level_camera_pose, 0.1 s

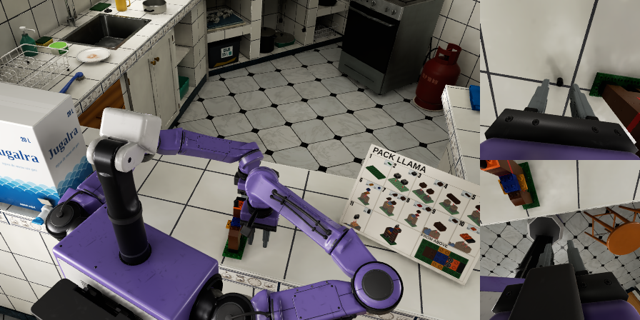R 64 873 697, 0 100 0, 97 0 -24, 29. L 42 1027 994, 0 100 1, -27 1 -96, 42. Base. Camera 1084, 1 65 76, 100 -2 0
R516718424500600500597500476029 L510757498500600501473501404042 B500500500

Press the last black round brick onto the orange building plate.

L510761498500600501473501404030
